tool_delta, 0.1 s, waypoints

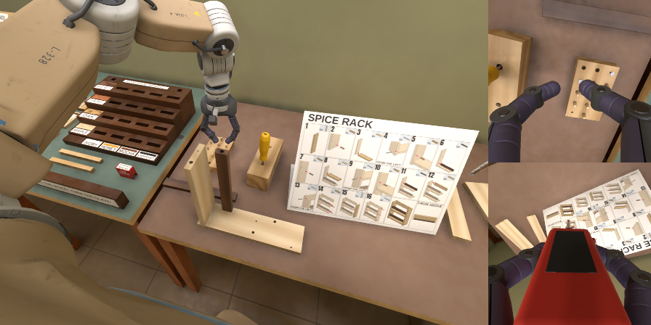R 348 174 212, 12 97 22, -80 -3 60, 34, tips 0 -26 145, 0 25 146. L -66 465 508, -1 100 -1, -100 -1 6, 18, tips 0 18 146, 0 -17 147. Base. Camera 643, 0 74 67, 100 0 0

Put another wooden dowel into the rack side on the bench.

R500499500500500500486t500540480i500448465 L477503561500498496499t500500500i500500499 B500500500
